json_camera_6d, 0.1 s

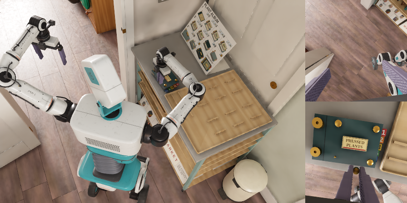R 48 -134 1732, -4 53 85, 50 74 -44, 15. L -548 -232 1479, -4 52 85, 97 24 -10, 128. Base. Camera 1476, 4 -52 -85
{"right": {"position": [0.048, -0.134, 1.732], "rotation": [0.862, -0.408, 0.300, 0.505, 0.743, -0.439], "gripper": 0.015}, "left": {"position": [-0.548, -0.232, 1.479], "rotation": [0.257, -0.819, 0.513, 0.965, 0.242, -0.098], "gripper": 0.128}, "base": [0.000, 0.000, 0.000]}

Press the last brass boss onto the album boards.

{"right": {"position": [0.028, -0.169, 1.750], "rotation": [0.862, -0.414, 0.294, 0.505, 0.749, -0.428], "gripper": 0.000}, "left": {"position": [-0.548, -0.232, 1.479], "rotation": [0.257, -0.819, 0.513, 0.966, 0.241, -0.099], "gripper": 0.128}, "base": [0.000, 0.000, 0.000]}
